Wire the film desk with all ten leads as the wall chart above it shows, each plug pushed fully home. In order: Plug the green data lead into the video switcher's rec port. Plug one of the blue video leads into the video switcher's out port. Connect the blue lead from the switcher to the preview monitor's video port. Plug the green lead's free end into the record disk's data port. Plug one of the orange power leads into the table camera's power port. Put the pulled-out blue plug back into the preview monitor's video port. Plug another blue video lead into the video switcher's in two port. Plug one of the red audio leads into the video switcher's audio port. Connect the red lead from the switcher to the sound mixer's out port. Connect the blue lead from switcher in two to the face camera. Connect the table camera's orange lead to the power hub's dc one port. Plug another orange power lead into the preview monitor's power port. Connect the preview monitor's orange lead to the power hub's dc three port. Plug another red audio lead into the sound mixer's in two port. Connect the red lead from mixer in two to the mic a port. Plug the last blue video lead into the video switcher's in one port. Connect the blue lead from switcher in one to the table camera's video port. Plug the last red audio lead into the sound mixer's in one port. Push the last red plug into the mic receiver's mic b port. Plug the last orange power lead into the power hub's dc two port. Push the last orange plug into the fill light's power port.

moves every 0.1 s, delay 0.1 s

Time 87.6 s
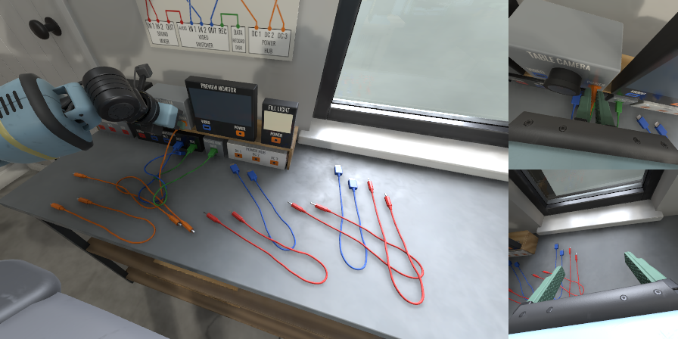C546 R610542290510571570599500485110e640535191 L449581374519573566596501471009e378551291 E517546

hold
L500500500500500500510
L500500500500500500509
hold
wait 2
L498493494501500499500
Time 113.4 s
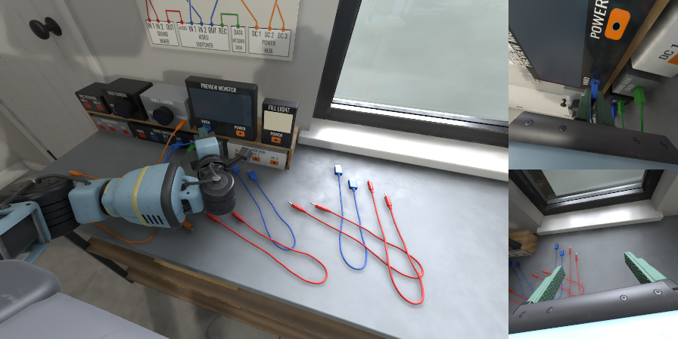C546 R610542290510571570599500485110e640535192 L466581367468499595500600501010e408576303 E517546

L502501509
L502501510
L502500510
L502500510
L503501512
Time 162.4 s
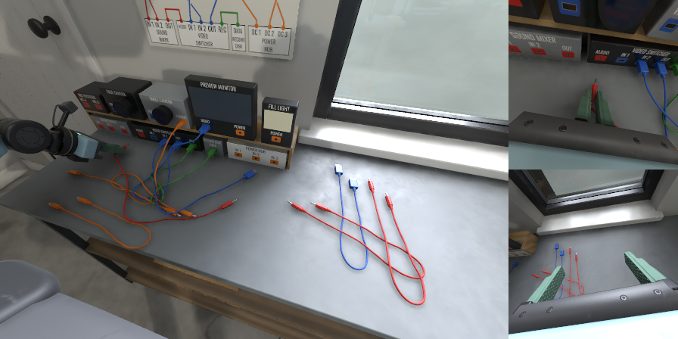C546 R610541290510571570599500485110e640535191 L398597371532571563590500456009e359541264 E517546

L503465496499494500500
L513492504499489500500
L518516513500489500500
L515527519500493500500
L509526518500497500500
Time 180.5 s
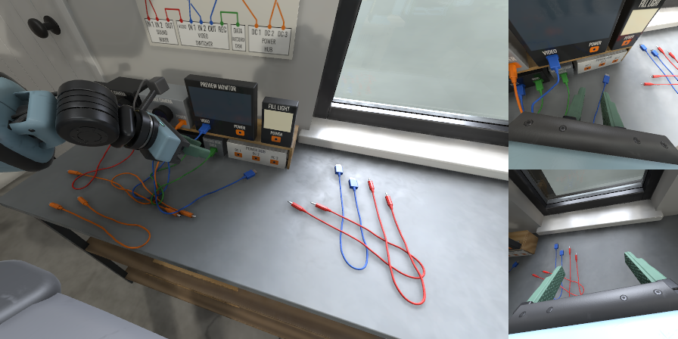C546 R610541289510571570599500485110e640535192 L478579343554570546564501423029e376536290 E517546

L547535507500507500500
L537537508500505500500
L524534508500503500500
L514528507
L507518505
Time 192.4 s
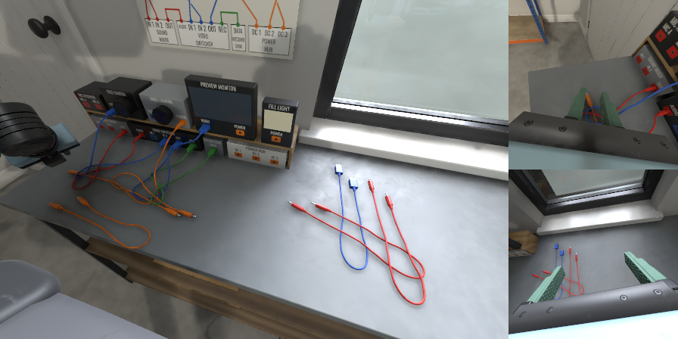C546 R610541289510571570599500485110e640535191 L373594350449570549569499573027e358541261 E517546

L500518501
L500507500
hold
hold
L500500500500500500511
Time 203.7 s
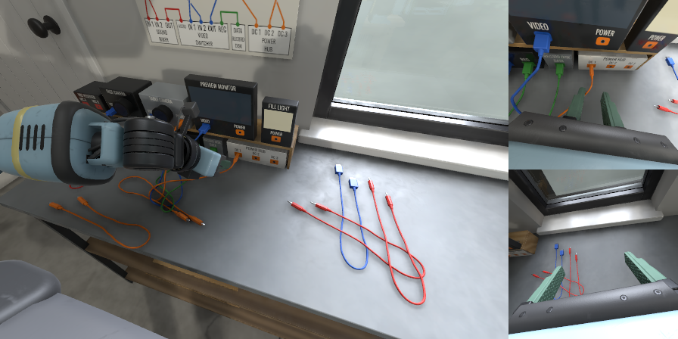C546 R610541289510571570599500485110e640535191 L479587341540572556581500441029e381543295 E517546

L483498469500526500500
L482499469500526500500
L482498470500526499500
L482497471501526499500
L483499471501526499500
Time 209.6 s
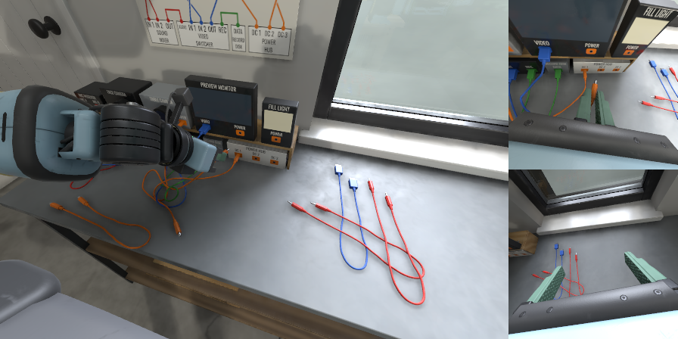C546 R610541289510571570599500485110e640535191 L484578343533569564589500454009e389539301 E517546

L515504532501486500500e533501520
L511506526500493500500e522503512
L507506519e512502506
L503504510
hold
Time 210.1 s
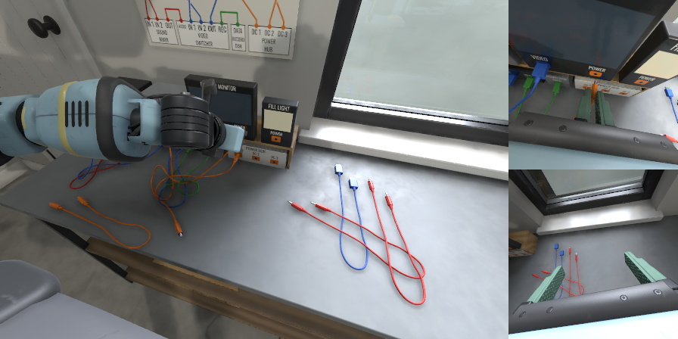C546 R610541289510571570599500485110e640535191 L489580355524569568594500467009e400540308 E517546

hold
hold
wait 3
L500499502499499500500
L501499504
L502499504499499500500
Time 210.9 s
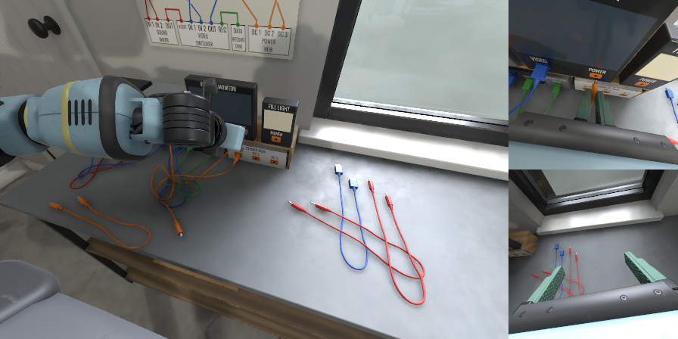C546 R610541289510571570599500485110e640535191 L489580356523570568594500467009e400540308 E517546

L501500505
L501499506
L502500505
L502500505
L502500505
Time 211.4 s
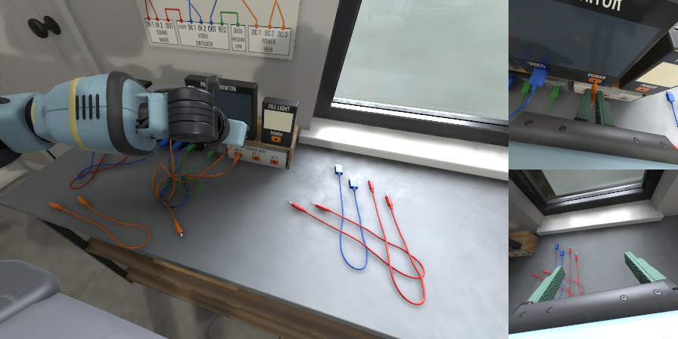C546 R610541289510571570599500485110e640535191 L490580358523570567595500468009e402540309 E517546

L502500507
L503500508
L503500509
L503500510
L504500511
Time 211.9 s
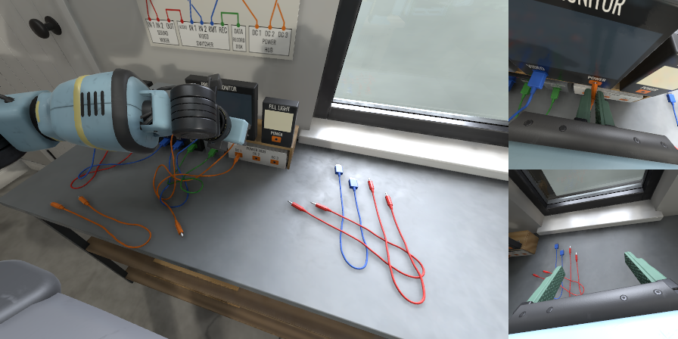C546 R610541290510571570599500485110e640535192 L491580360523571567595500468009e403540309 E517546

L503500510
L504500513
L501501502500500500500
L500501501502500499500
hold
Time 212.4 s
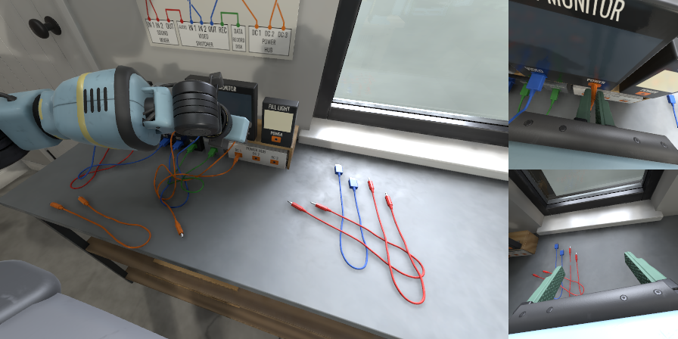C546 R610541289510571570599500485110e640535191 L491580360522571567595500468009e403540309 E517546

L501501502
L501501502500500500500
hold
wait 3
L500500500
hold
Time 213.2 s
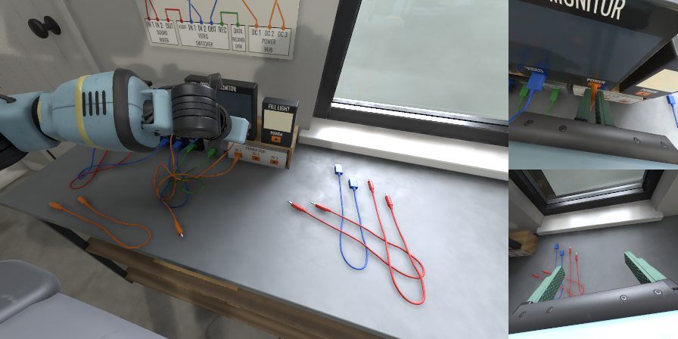C546 R610541289510571570599500485110e640535191 L491580360523571567595500468009e403540309 E517546

hold
hold
hold
L500500500500500500519
hold
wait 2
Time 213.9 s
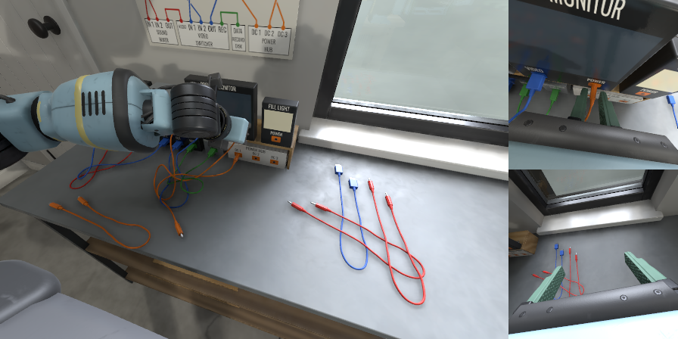C546 R610541289510571570599500485110e640535191 L491580360523571567595500468028e403540309 E517546

L498495495501500500500
L495485486501501500500
L489478476501506499500
L484477467500513500500
L481483465500520501500
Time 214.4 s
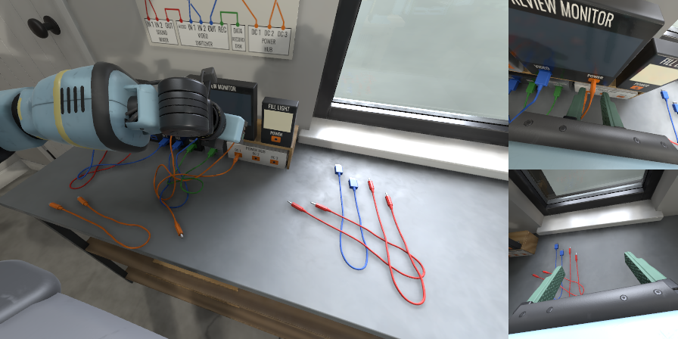C546 R610541289510571570599500485110e640535191 L487573352527570566592500462028e394537304 E517546

L481493469500525500500e456497468
L482501474500527500500e457499465
L482504476500528500500
L482504476500529500500
L482504476500529500500
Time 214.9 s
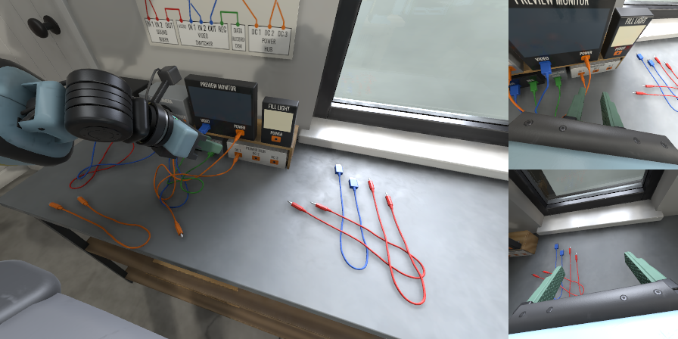C546 R610541289510571570599500485110e640535191 L477571337554570547565501424028e373537286 E517546

L482504476500528500500
L481504476500528501500
L480504476500529501500
L480505475500529500500
L479505475500529500500
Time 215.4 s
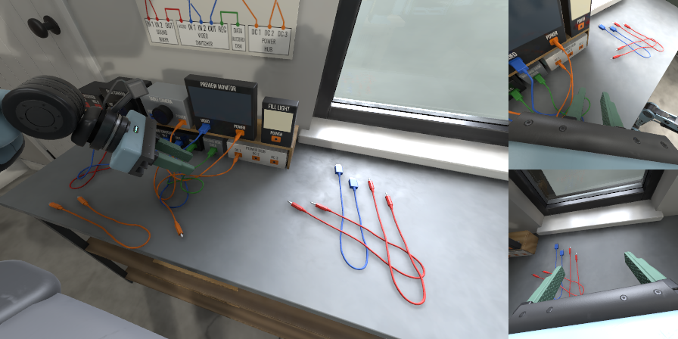C546 R610541289510571570599500485110e640535191 L467573324570570514518501402028e364539273 E517546

L478506475500529501500
L480514476500528501500
L483528476499527501500
L489539480499521500500
L497545487500513500500
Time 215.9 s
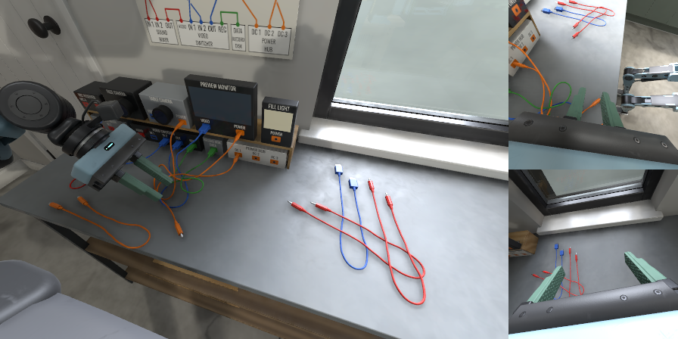C546 R610541289510571570599500485110e640535191 L457582310567571478468501405028e363541271 E517546

L502542493
L503534497500502501500
L502522499e503501506
hold
hold
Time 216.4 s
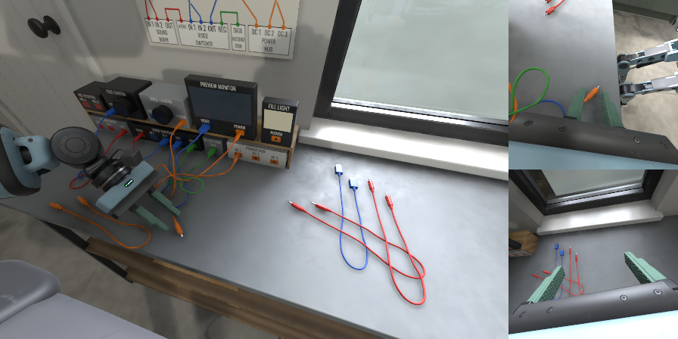C546 R610541289510571570599500485110e640535191 L457599307565571472460501408028e364543274 E517546

L500500500
hold
L500501500500499500511
L500503499500497500500
L500505499499497500500
L500506499499498500500
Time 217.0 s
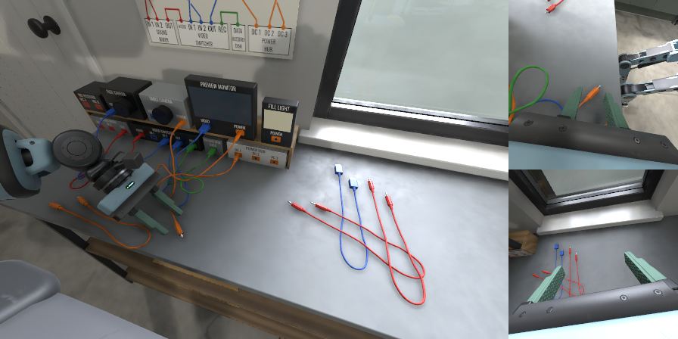C546 R610541289510571570599500485110e640535191 L457600307566571474462501407039e364543274 E517546

L501506500
L501505499
L501505499
L502505499
L503505499
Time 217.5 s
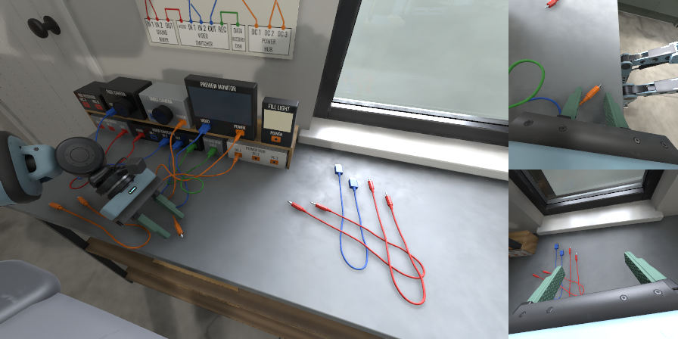C546 R610541289510571570599500485110e640535191 L458603307566571474463500407039e364544274 E517546

L504504499
L504504499
L500500500
hold
hold
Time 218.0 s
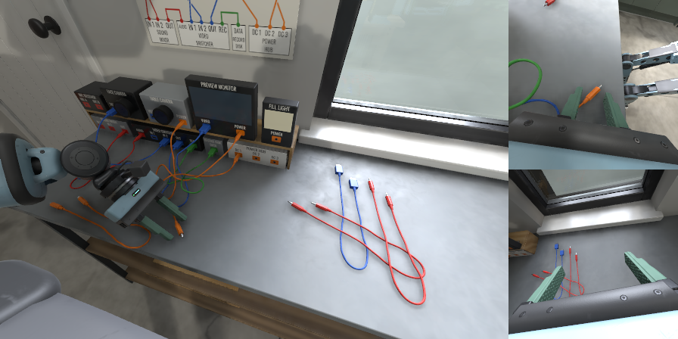C546 R610541289510571570599500485110e640535191 L459604307566571474463500407039e365544275 E517546

hold
hold
hold
L500500500500500500460
hold
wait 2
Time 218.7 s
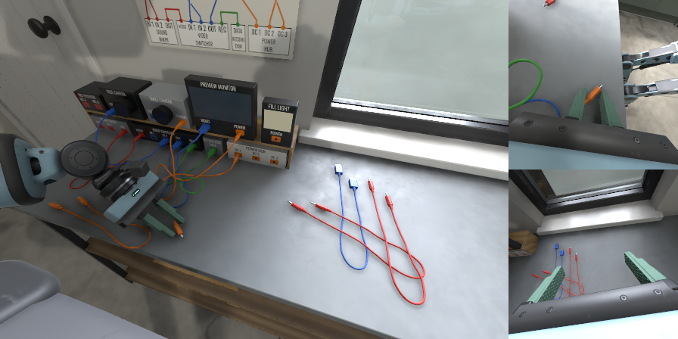C546 R610541289510571570599500485110e640535191 L459604307566571474463500407010e365544275 E517546

hold
hold
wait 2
L498487501
L497473502500499500500
L498461504500496500500
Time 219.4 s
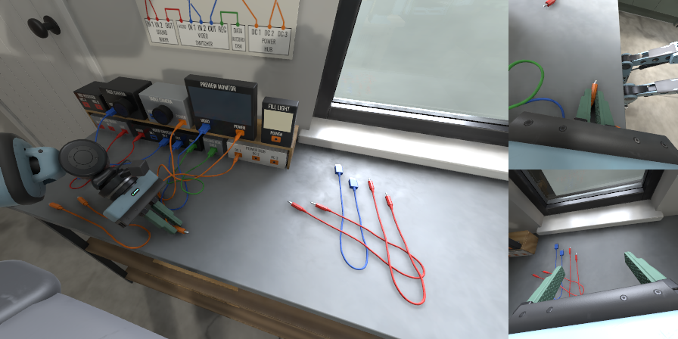C546 R610541289510571570599500485110e640535191 L458598307566571475464500407009e364543273 E517546

L503457506500492500500
L513464511500484500500
L523476514500478500500
L529487515500475500500
L530494515500475500500
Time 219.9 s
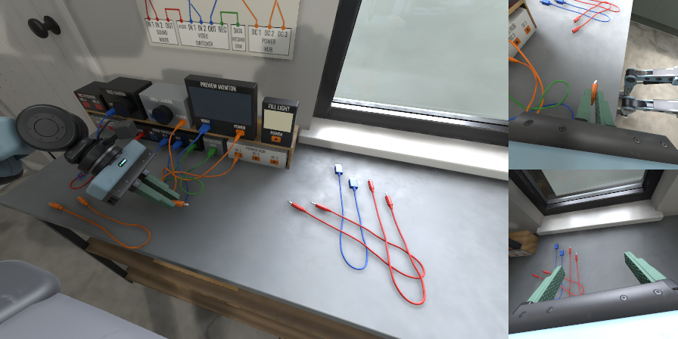C546 R610541289510571570599500485110e640535191 L466582313570571496495500400009e364541273 E517546

L528498514500475499500
L527499513500476499500
L526499512500477500500e517497524
L525499512500477500500e521499527
L526499513500476500500e525505531
